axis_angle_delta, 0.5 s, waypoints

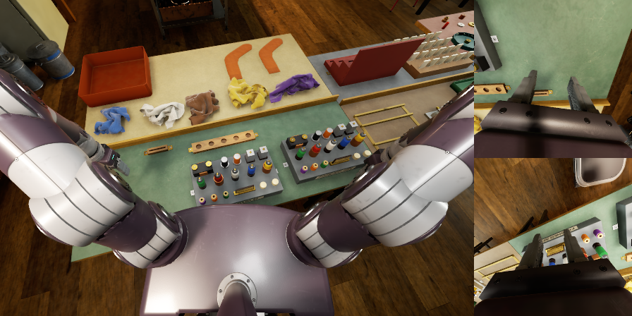R 269 -450 232, 1 -1 -100, -1 100 -1, 41. L 291 426 224, 1 -1 -100, -2 100 -1, 60. Base. Head 0 62. Camera 5 0 866, 47 0 -88, 0 -100 0

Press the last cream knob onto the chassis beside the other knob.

right position: 0.0 0.0 0.0; rotation: -0.95 0.32 -0.01 0.1
left position: -2.9 2.6 0.4; rotation: 0.44 0.52 -0.73 1.3
base: 0.0 0.0 0.0
head: -0.1 0.0
